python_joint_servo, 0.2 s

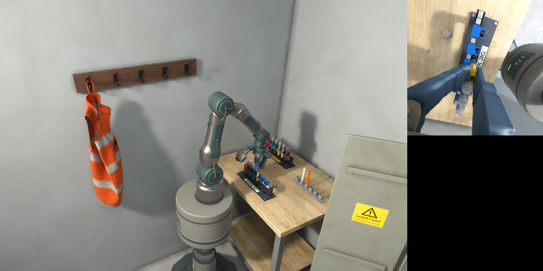R joints -9 3 134 0 43 -91, 371 57 142, 0 1 -100, -98 -18 0, 12. Torso joints 192. Base. Camera -385 -1270 1218, 25 84 -49, 96 -29 0
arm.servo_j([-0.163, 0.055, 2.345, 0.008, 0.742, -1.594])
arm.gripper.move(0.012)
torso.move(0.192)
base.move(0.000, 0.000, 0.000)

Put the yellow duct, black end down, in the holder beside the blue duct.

arm.servo_j([-0.163, 0.085, 2.360, 0.008, 0.699, -1.595])
arm.gripper.move(0.009)
